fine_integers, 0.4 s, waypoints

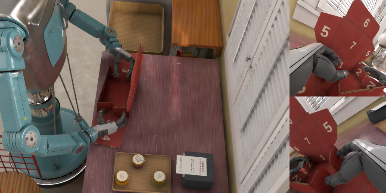R 367 -135 813, 8 96 -26, 100 -8 0, 72, tips 15 3 124, 21 91 125, 4 91 125. L 381 52 839, -3 -97 -26, -98 7 -17, 30, tips 22 -27 124, 21 -72 125, 5 -72 126. Base. Camera 513 -1057 2224, -1 59 -81, 99 11 6
36729,-13492,81312,-14620,-13506,-11249,7233,1498,339,12439,2124,9064,12511,395,9081,12508,38106,5187,83858,12715,-15556,11682,2962,2232,-2736,12401,2113,-7158,12514,537,-7239,12559,0,0,0

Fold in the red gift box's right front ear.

37128,-8453,81287,-14642,-13510,-11241,6812,1467,665,12437,2119,8661,12512,382,8704,12505,37808,5305,83075,12718,-15429,11567,3353,1538,-2304,12439,2110,-7165,12511,420,-7150,12554,-35,-6,0
